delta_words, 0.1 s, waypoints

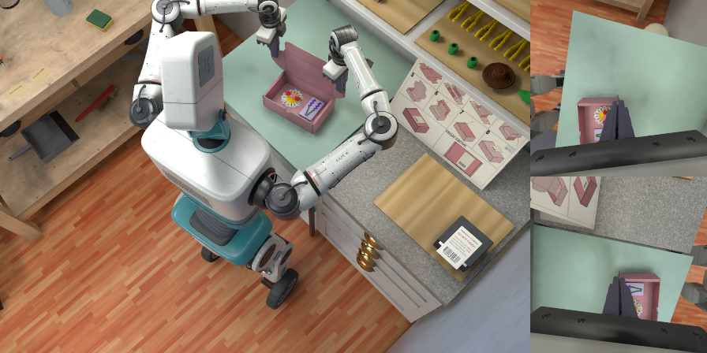R 115 1369 891, 1 100 2, -71 2 -70, 2. L -100 1369 1046, 1 100 2, 44 -2 90, 2. Base. Camera 1530, -9 92 39, 100 10 0

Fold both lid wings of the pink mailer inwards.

R left 6 down 2 near 1 tipaway 3 cw 19 tipright 1 close 1 L right 2 down 2 near 6 tipaway 2 ccw 19 tipright 3 close 2 B500500500
